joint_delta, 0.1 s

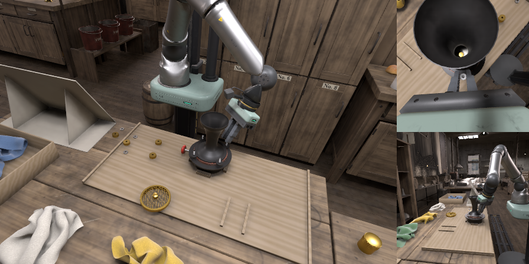R joints -29 38 37 102 -52 66 -45, 397 366 110, 30 -29 -91, -69 -72 0, 15. Torso joints 538. Camera 1011 461 610, -74 -24 -62, -36 93 6

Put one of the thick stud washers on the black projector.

R497505497500497497504486
